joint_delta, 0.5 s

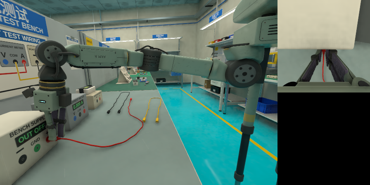R joints -3 101 -94 58 -85 86 45, 821 357 60, 16 4 -99, 27 -96 1, 11. Torso joints 591. Base. Camera 441 621 265, 32 -92 -22, -95 -31 -5

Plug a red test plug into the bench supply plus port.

R513502502527497491515489 B500500500
